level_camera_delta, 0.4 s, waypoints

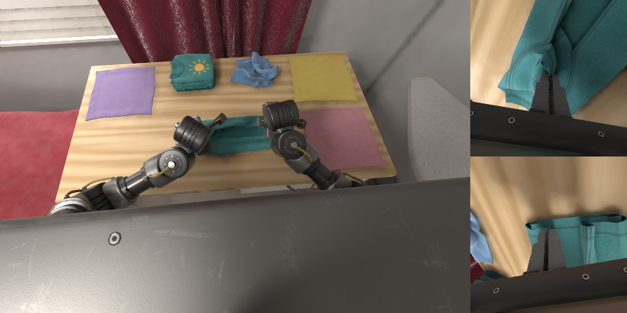R 112 637 411, -4 89 45, 7 46 -89, 3. L -113 632 354, -4 88 47, 38 44 -81, 3. Base. Camera 1517, 0 91 40, 100 0 0

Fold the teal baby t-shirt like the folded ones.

R501499490491500499516 L502499495494501499515 B500500499
